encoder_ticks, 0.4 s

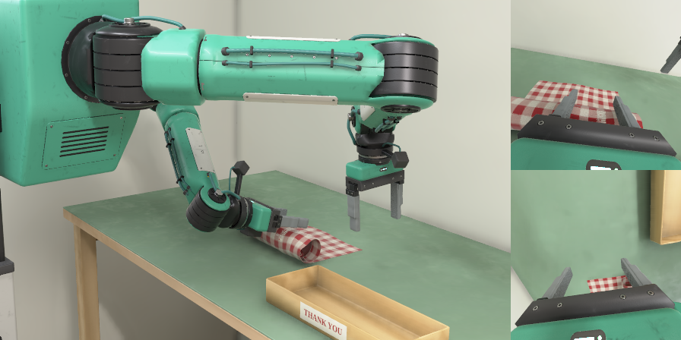R joints 91 48 -110 99 -97 68 -31, 605 -277 111, 7 -1 -100, -99 11 -7, 95. L joints 73 1 -126 99 -7 -94 -56, 559 -80 71, 96 -12 -25, -13 -99 1, 70. Torso joints 751. Base. Camera -565 -1323 611, 62 75 -25, 77 -63 1
3079,2593,793,3174,946,2823,1699,95,2881,2065,611,3179,1967,979,1411,70,751,0,0,2048

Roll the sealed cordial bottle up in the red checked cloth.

3078,2592,793,3173,946,2822,1698,95,2868,2061,601,3249,1955,897,1408,69,751,0,0,2048
